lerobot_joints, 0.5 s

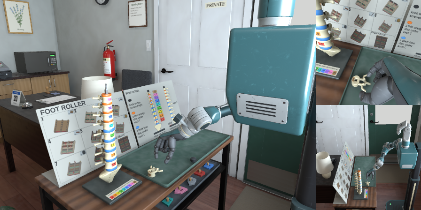R joints 30 50 -73 126 5 -60 100, 413 -34 77, 6 43 -90, 99 -14 0, 25, tips 15 19 124, 15 74 125, 6 44 75, -10 40 66, -21 39 60. Torso joints 741. Base. Camera -90 606 522, 61 -75 -27, -78 -63 -1
{"j1.pos": 30.1, "j2.pos": 49.9, "j3.pos": -73.2, "j4.pos": 126.0, "j5.pos": 4.5, "j6.pos": -60.2, "j7.pos": 100.4, "grip.pos": 26, "thumb_x.pos": 15.2, "thumb_y.pos": 19.2, "thumb_z.pos": 124.4, "index_x.pos": 15.2, "index_y.pos": 74.0, "index_z.pos": 125.3, "middle_x.pos": 6.3, "middle_y.pos": 43.6, "middle_z.pos": 74.5, "ring_x.pos": -9.7, "ring_y.pos": 40.3, "ring_z.pos": 66.3, "little_x.pos": -21.2, "little_y.pos": 39.3, "little_z.pos": 59.9, "t1.pos": 741.4, "forward.pos": 0.0, "left.pos": 0.0, "turn_left.pos": 0.0}

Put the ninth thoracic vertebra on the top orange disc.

{"j1.pos": 30.0, "j2.pos": 42.4, "j3.pos": -73.7, "j4.pos": 117.8, "j5.pos": 2.7, "j6.pos": -59.3, "j7.pos": 99.6, "grip.pos": 26, "thumb_x.pos": 15.3, "thumb_y.pos": 19.2, "thumb_z.pos": 124.4, "index_x.pos": 15.2, "index_y.pos": 73.6, "index_z.pos": 125.5, "middle_x.pos": 6.2, "middle_y.pos": 43.7, "middle_z.pos": 74.9, "ring_x.pos": -9.7, "ring_y.pos": 40.3, "ring_z.pos": 66.7, "little_x.pos": -20.6, "little_y.pos": 39.3, "little_z.pos": 59.8, "t1.pos": 741.4, "forward.pos": 0.0, "left.pos": 0.0, "turn_left.pos": 0.0}
